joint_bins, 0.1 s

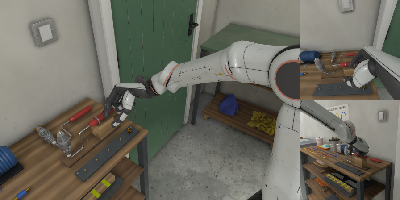R joints 31 5 120 62 41 -56, 632 -118 125, 29 57 -77, 89 -45 1, 23, tips 21 35 176, 22 98 178, 9 62 105, -14 57 94, -30 55 84. Torso joints 436. Camera 204 350 696, 38 -69 -62, -88 -47 -2

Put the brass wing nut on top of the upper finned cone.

136 130 131 133 129 115 43 128 128 128 128 128 128 128 128 128 128 128 128 128 128 128 128
